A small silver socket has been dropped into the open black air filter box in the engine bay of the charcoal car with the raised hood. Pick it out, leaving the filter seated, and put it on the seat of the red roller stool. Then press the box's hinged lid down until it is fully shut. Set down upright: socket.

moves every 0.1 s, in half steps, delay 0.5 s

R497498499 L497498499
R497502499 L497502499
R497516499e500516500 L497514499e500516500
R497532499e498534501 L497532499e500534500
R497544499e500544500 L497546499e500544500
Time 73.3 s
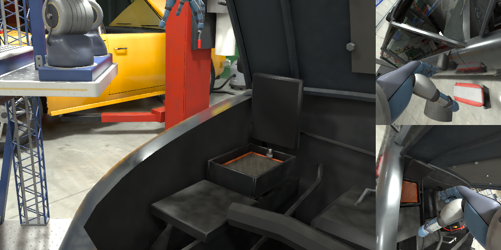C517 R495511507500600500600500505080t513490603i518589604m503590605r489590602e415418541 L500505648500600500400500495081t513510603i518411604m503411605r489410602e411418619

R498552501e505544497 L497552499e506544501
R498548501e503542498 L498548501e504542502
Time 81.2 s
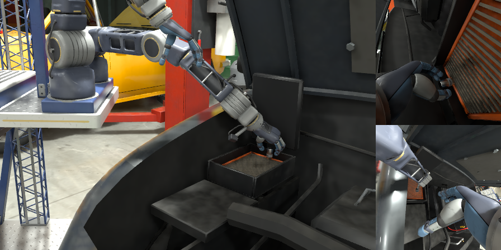C517 R495536507500600500600500505080t513490603i518589604m503590605r489590602e415443541 L570612541519582554408496540035t512484605i520437605m505436605r491466555e477530563

Lt501494499i500502500m500503499r500500499
Lt500499500i500499500m500501500r500500501
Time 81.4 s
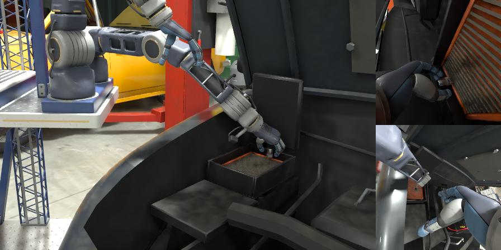C517 R495536507500600500600500505080t513490603i518589604m503590605r489590602e415443541 L570613542519582554408496540035t512484605i520437605m505436605r491466555e477531563

Lt500496500i500502500m500502500r500500499
Li500504500m500504500r500500501
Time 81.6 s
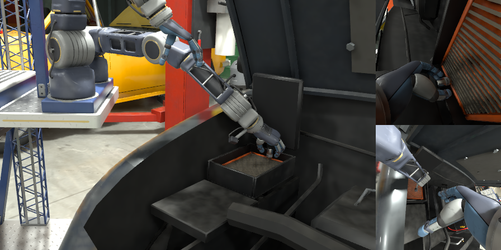C517 R495536507500600500600500505080t513490603i518589604m503590605r489590602e415443541 L570613542519582554408496540035t512484605i520437605m505436605r491466555e477531563

Lt500496500m500505500
Lt500496500i500504500m500505500
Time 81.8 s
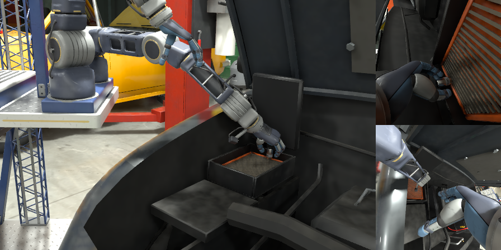C517 R495536507500600500600500505080t513490603i518589604m503590605r489590602e415443541 L570613542519582554408496540034t512483605i520437605m505437605r491466555e477531563

Lt500496500i500504500m500505500
Lt500496500i500504500m500505500
Lt500497500i500504500m500505500
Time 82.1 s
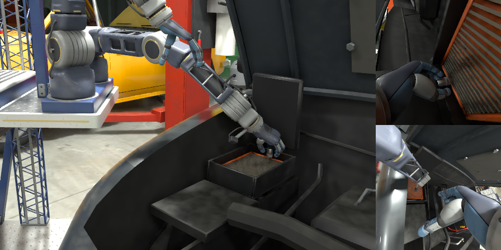C517 R495536507500600500600500505080t513490603i518589604m503590605r489590602e415443541 L570613542519582554408496540030t513480604i520438605m505439605r491466555e477531563

Lt500496500i500504500m500505500
Lt500501500m500505500
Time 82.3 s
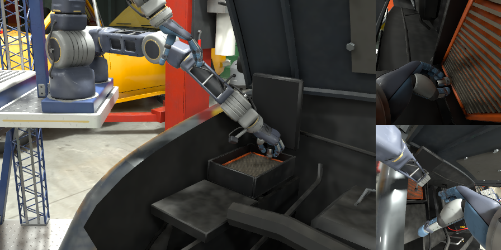C517 R495536507500600500600500505080t513490603i518589604m503590605r489590602e415443541 L570613542519582554408496540025t513479604i520441605m505441605r491466555e477531563

Lt500497499i500501499m500501499
Lt501492497i500502499m500502498r500500498
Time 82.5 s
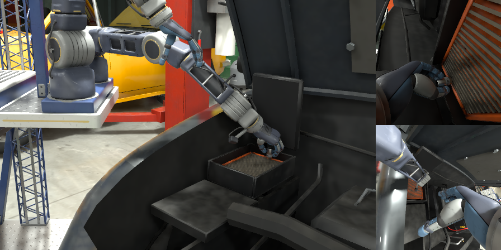C517 R495536507500600500600500505080t513490603i518589604m503590605r489590602e415443541 L570613542519582554408496540020t513476604i520443605m505444605r491466556e477531563

Lt501490497
Lr500500497
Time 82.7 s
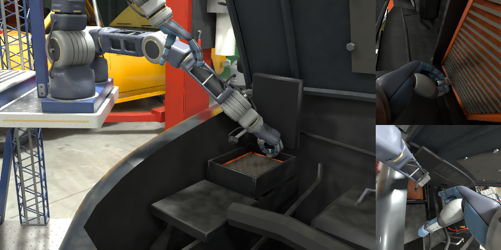C517 R495536507500600500600500505080t513490603i518589604m503590605r489590602e415443541 L570613542519582554408496540016t513475605i520445605m505447605r491466556e477531563

Lt500493499i499504499m500503499
Lt500494499r500500498
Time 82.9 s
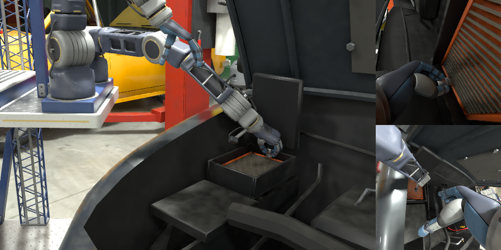C517 R495536507500600500600500505080t513490603i518589604m503590605r489590602e415443541 L570613542519582554408496540015t513476605i520447605m505450606r491466556e477531563

Lr500500498
hold
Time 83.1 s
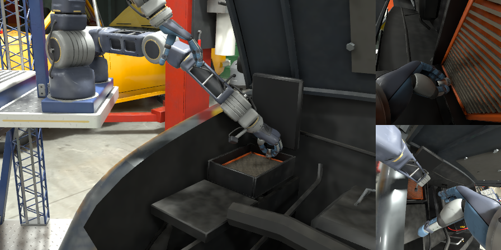C517 R495536507500600500600500505080t513490603i518589604m503590605r489590602e415443541 L570613542519582554408496540014t513474604i520446605m505449605r491466555e477531563

L498496501r500500498
L499490498
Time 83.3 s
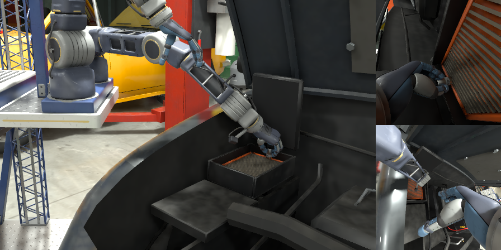C517 R495536507500600500600500505080t513490603i518589604m503590605r489590602e415443541 L570613542519582554408496540013t513473604i520446605m505448605r491466554e477531563

L497480495r500499498
L494464492
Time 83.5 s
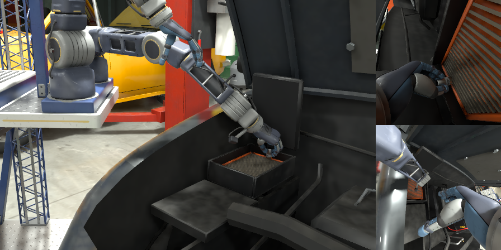C517 R495536507500600500600500505080t513490603i518589604m503590605r489590602e415443541 L570613542519582554408496540013t513473604i520446605m505448605r491466552e477531563

L490450490
L485432488500502500500t501493498r500499498
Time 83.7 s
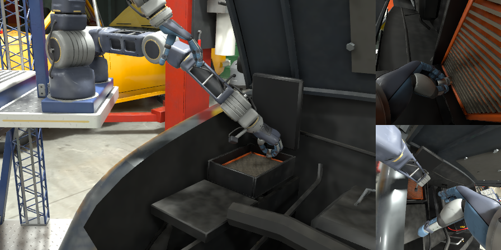C517 R495536507500600500600500505080t513490603i518589604m503590605r489590602e415443541 L570613542519582554408496540013t513473604i520446605m505449605r492466551e477531563

L476418492499506503500
L462402501501510504500
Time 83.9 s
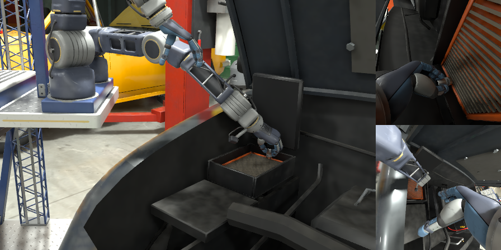C517 R495536507500600500600500505080t513490603i518589604m503590605r489590602e415443541 L570612542519582554408496540013t513473604i520446605m505449605r492466550e477529563

L448392509501512504500
L436388519500514507500
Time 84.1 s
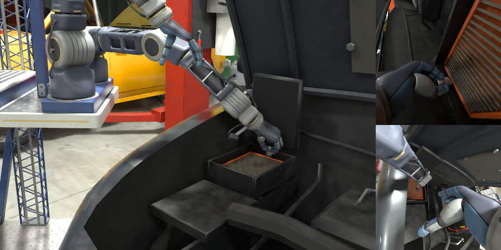C517 R495536507500600500600500505080t513490603i518589604m503590605r489590602e415443541 L570609541519582554408496540013t513473604i520446605m505449605r491465549e476528563

L427390535500518510500
L421398551500520510500
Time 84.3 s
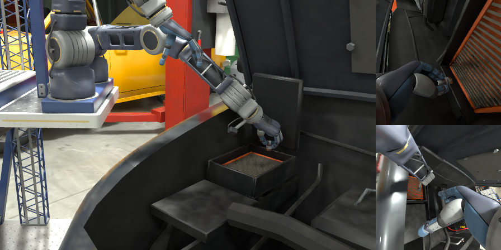C517 R495536507500600500600500505080t513490603i518589604m503590605r489590602e415443541 L568601539520582554409496541013t513473604i520446605m505449605r491465548e474516562

L418408565498520511500
L420424581498520511500
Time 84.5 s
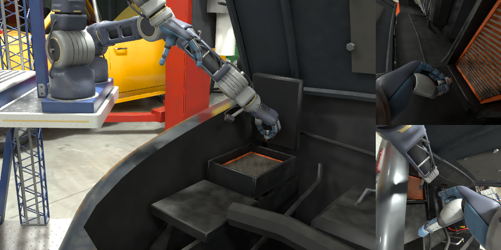C517 R495536507500600500600500505080t513490603i518589604m503590605r489590602e415443541 L565593539520582553410494543013t513473604i520446605m505449605r491464547e472510562

L422440594498520511500
L425462607498520511500
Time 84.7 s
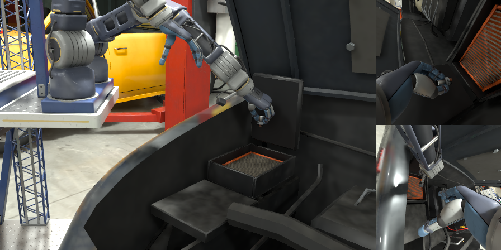C517 R495536507500600500600500505080t513490603i518589604m503590605r489590602e415443541 L557578542522583552414492550013t513473604i520446605m505449605r491464547e464487567

L432480617498520511500
L439500624498518508500
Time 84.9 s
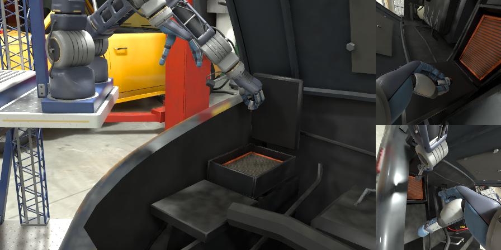C517 R495536507500600500600500505080t513490603i518589604m503590605r489590602e415443541 L548568547523584549418489556013t513473604i520446605m505449605r491464547e458474574

L447516625497518507500
L456534624497516507500
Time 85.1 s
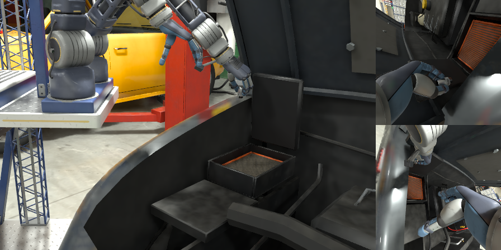C517 R495536507500600500600500505080t513490603i518589604m503590605r489590602e415443541 L542562554523585547422487561013t513473604i520446605m505449605r491464547e454469579

L466546625498512504500
L471558621499508503500
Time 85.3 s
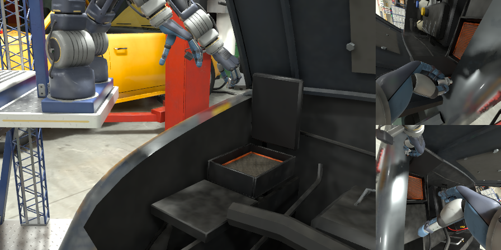C517 R495536507500600500600500505080t513490603i518589604m503590605r489590602e415443541 L534558565524586545427485567013t513473604i520446605m505449605r491464547e449460588

L477566615498506501500
L483574613500502500500e563538508
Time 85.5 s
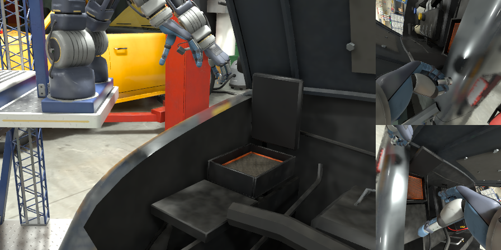C517 R495536507500600500600500505080t513490603i518589604m503590605r489590602e415443541 L528557578524587543433483572013t513473604i520446605m505449605r491464547e445455597

L488578610501498497500
L493584604501496494500
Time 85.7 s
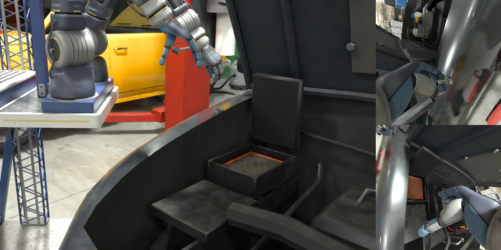C517 R495536507500600500600500505080t513490603i518589604m503590605r489590602e415443541 L522562594525588540439483577013t513473604i520446605m505449605r491464547e445454607

L496588602500496493500
L499592598500496493500
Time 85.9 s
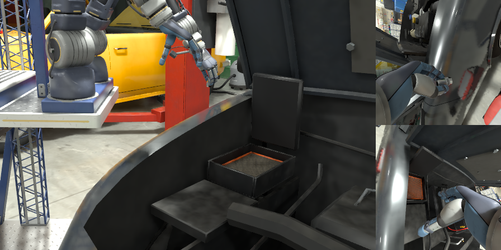C517 R495536507500600500600500505080t513490603i518589604m503590605r489590602e415443541 L520567604525589539441483579013t513473604i520446605m505449605r491464547e446454607

L502594595502496492500
L504598591502496492500
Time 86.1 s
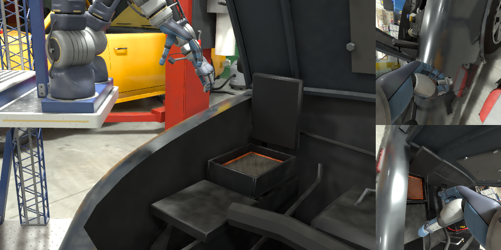C517 R495536507500600500600500505080t513490603i518589604m503590605r489590602e415443541 L518577619526589538441483579013t513473604i520446605m505449605r491464547e457461609

L505602586500496490500
L507606582500496490500e555620559
